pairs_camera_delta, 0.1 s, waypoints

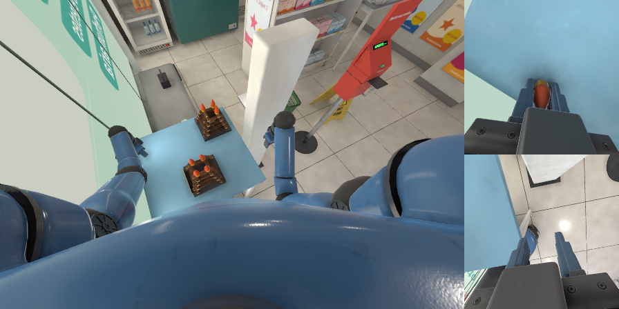R 200 -58 805, 0 32 95, 90 -42 14, 42. L -534 -6 929, 0 42 91, 84 50 -23, 26. Base. Camera 860, 0 -42 -91

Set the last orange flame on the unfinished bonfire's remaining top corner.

R: position x=+0 y=+0 z=+0 | L: position x=+0 y=-1 z=-1 rotation rx=+0.0 ry=-0.4 rz=-0.6 grip=-26 | base forward=+0 left=+0 turn_left=+0.0
